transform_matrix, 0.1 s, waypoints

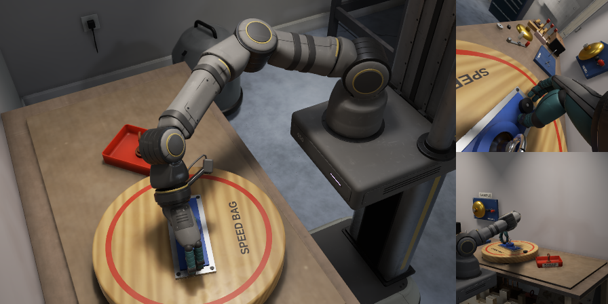R 559 203 955, 0 1 -100, 14 99 1, 38, tips 13 14 104, 18 64 105, 3 64 105. Base. Camera 706 725 1752, -28 -65 -70, -91 42 -2
matrix: -0.990 0.138 0.001 0.559 0.138 0.990 0.006 0.203 0.000 0.006 -1.000 0.955; gripper: 0.038; thumb: 0.013 0.014 0.104; index: 0.018 0.064 0.105; middle: 0.003 0.064 0.105
base: 0.000 0.000 0.000

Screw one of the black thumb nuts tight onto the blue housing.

matrix: -0.982 0.189 0.001 0.559 0.189 0.982 0.005 0.204 0.000 0.005 -1.000 0.954; gripper: 0.031; thumb: 0.013 0.019 0.104; index: 0.018 0.059 0.105; middle: 0.003 0.058 0.105
base: 0.001 0.000 0.001
